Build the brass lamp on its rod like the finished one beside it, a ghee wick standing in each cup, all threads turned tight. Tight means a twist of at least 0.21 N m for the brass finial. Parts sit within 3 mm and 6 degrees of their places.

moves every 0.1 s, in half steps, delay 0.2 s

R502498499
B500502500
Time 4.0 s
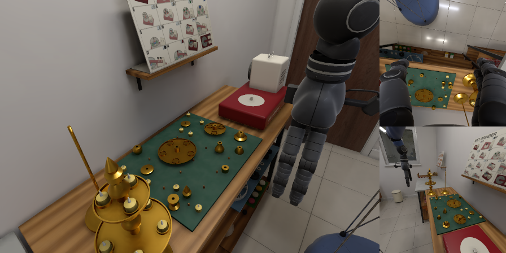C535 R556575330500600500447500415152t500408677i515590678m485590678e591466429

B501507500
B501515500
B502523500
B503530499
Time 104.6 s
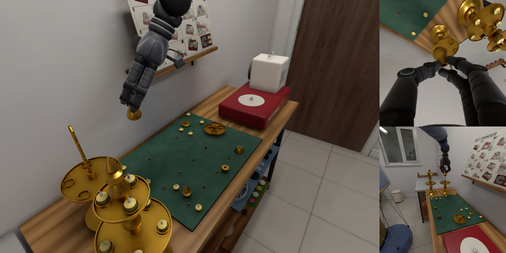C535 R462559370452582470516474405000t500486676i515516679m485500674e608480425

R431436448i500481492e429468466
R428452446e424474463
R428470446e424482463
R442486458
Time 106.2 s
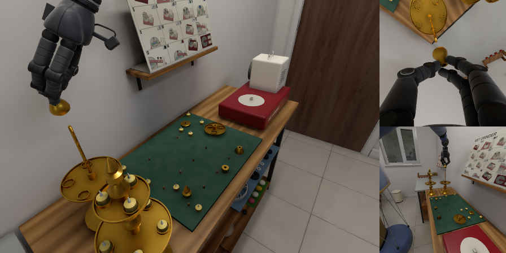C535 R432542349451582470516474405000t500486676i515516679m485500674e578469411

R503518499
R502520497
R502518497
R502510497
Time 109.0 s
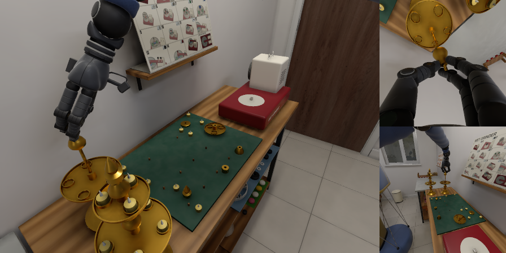C535 R432569350453581465515468406000t500485677i515515678m485500674e575485415

R504548498
R502530497
R501520498e497510501
R501508498e496508499
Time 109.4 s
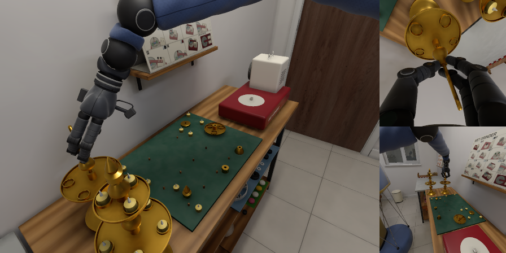C535 R432585350453581465515468406000t500485677i515515678m485500674e573494417

Re497508501
hold
Rm500497499
Ri500487495m500498499
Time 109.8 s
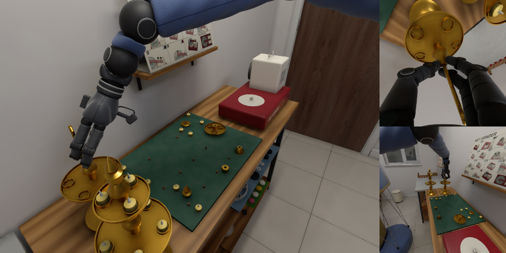C535 R432588350453581465515468406000t500485677i515515678m485500674e573495417

Rt500500501i500494498m500510504
R501498498t500473508i500520506m500536511
Rt500441505i500545506m500564510
Rt500434499i500572499m500567503
Rt500457495m500547497
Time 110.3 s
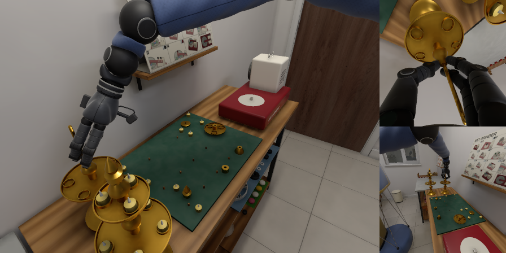C535 R432588350453581465515468406012t500479680i515517680m485511679e573495417

Rt500477494m500528495
R501496496t500488496i500512496m500520494
Rt500493498
Rt500496498i500502499
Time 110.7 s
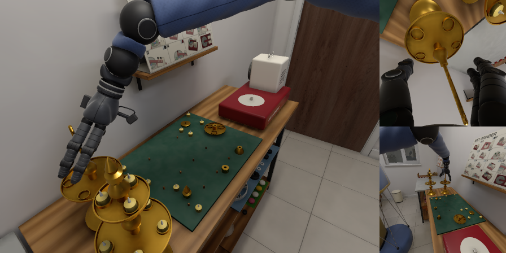C535 R432589350453581465515468406143t500416679i515586680m485578682e573495417

R502496497t500503499i500497499m500499499
R509484504t500511499i500489499m500489499
R519470508t500512500i500489500m500489500
R529470510t500511500i500489500m500489500
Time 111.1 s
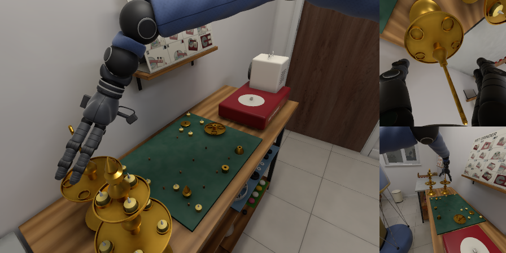C535 R432588350453581465515468406152t500410677i515589678m485589678e573495417

R536478507t500507500i500489500m500489500
R539486507t500506500i500489500m500489500e536494515
R540492508t500505500i500489500m500489500e534498514
R538498516t500506500i500489500m500489500e536502515
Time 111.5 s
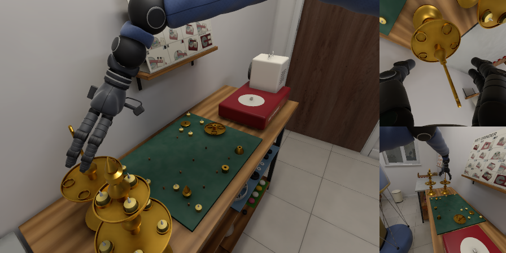C535 R439583353453581465515468406125t500425677i515572678m485572678e582492420

R531504521501502498500t500507500i500489500m500489500
R521508529t500508500i500489500m500489500
R514510533502502497500t500508500i500488500m500489500
R511512537502502497500t500508500i500488499m500488499
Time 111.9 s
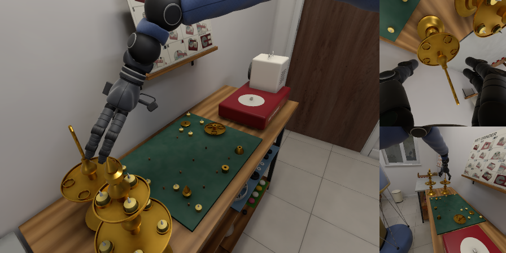C535 R446583357453581466514469406107t500431677i515561678m485561678e587492422

R511514537502504497500t500509499i500488493m500488493
R511514537502504497500t500509499i500488487m500488488
R510512536502502497500t500509500i500488484m500487484e508502503
R510512536502502497500t500510496i500489488m500489488e508502503
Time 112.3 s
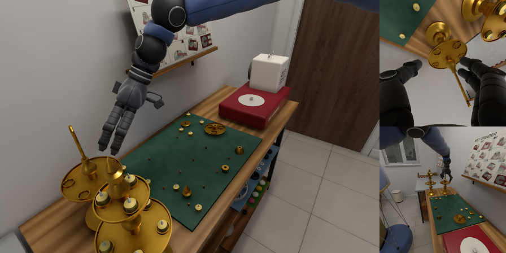C535 R449587366454583468511469405078t500443677i515543674m485544674e592494424

R510512536504504498500t500512490i500490494m500490493e508504503
R510512536504504498500t500512486i500490498m500491498
R509512537502504497500t500512486i500495500m500495500
R509512537502504497500t500510491i500496500m500495500
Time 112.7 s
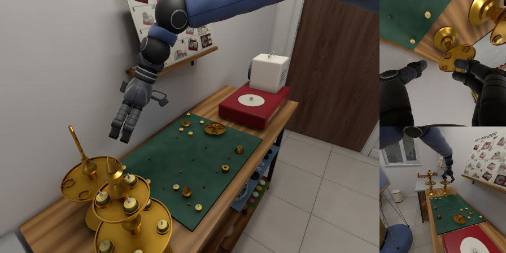C535 R451590374455584470509471405054t500455673i515531660m485531660e594494425

R510514536502502497500t500508496i500498500
R506516533502502497500t500506499m500498500
R504518534504504498500t500505500
R501522530505504496500
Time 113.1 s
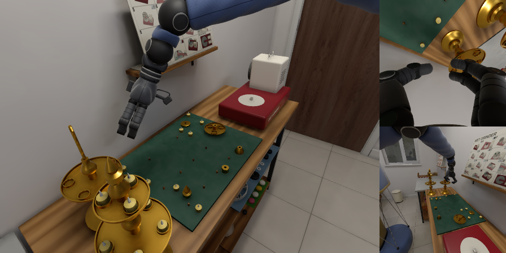C535 R453594384457586472506472404032t500469658i515524660m485524660e596495426

R496524527503506495500t500504499i500498499m500498499e482504495
R490528522505510489500t500502500i500499500m500499500
R484530516507516483500t500502499i500498499m500498499
R477530509509520480500t500500501i500501501m500501501
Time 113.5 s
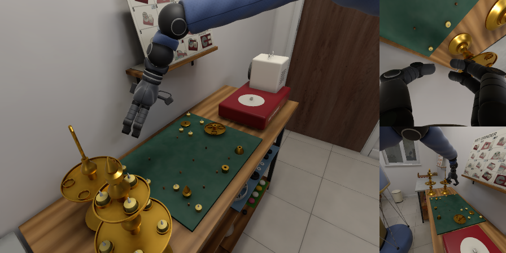C535 R453600391459588476501474404026t500474658i515523660m485523660e592496425

R474532502509520477500m500501500
R473530496509518477500
R471528493509518480500
R470526491508518481500
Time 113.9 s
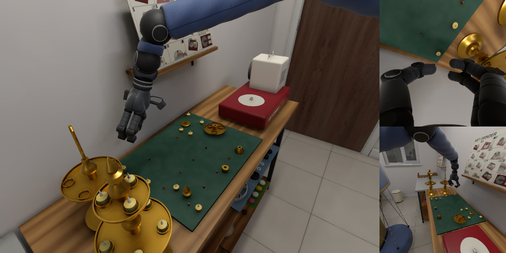C535 R449607393469594484486479403026t500475659i515523660m485523660e580495420

R470528491508516481500
R471530490508516481500e412508445
R470530487508516481500
R470528487507516483500
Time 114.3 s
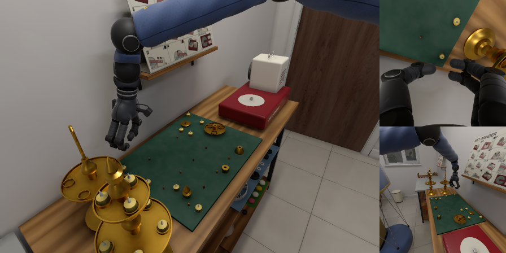C535 R442614393482598492471487405026t500475659i515524660m485523660e562496411

R473530489507516483500
R478532493507514486500
R484536492505510489500
R491538496
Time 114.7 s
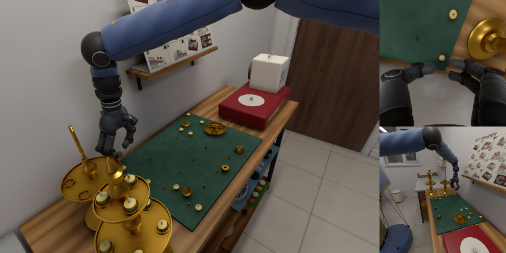C535 R436621391495600498459496409026t500475659i515524660m485523660e544499398

R497538498
R501534498
R501526496
R501516496
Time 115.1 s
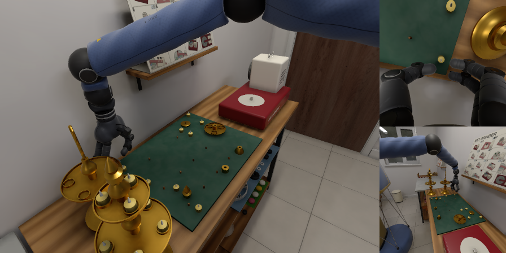C535 R434630391500600500454500411026t500475659i515524660m485523660e537505392

R501508496
R501502498
hold
hold
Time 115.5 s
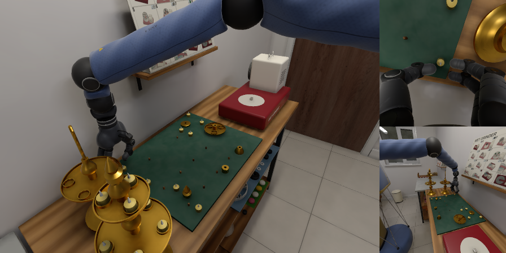C535 R434635390500600500455500411026t500475659i515524660m485523660e536508392

hold
R502510504
R504524508e488516489
R504532508e488522489
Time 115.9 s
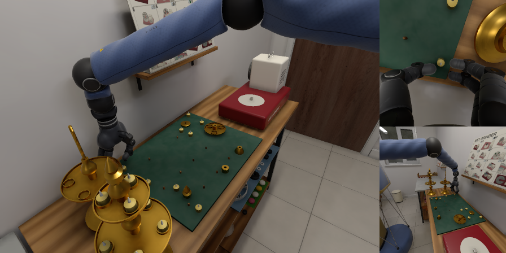C535 R434635391500600500455500411026t500475659i515524660m485523660e536508392

R502528504e492526494
R503524499e493528496
R502516497
R502508497
